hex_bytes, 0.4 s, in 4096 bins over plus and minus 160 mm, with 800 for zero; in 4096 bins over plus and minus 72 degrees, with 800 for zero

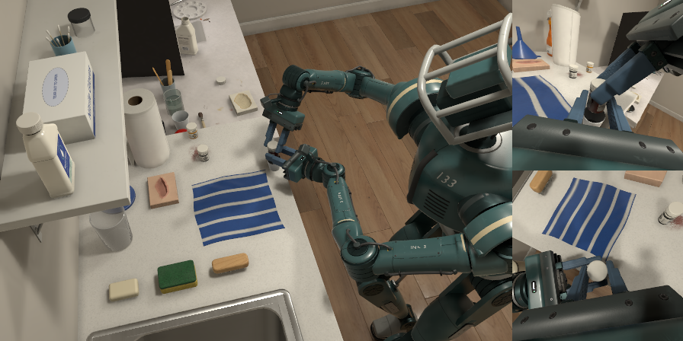R -23 1099 1076, -35 85 -40, -75 0 66, 32. L -23 1127 1074, -78 14 61, 62 1 79, 34. Camera 1196, -5 74 67, 100 7 0

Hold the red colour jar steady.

8057E57F8800800800FFF80A8007FF800800800AFB
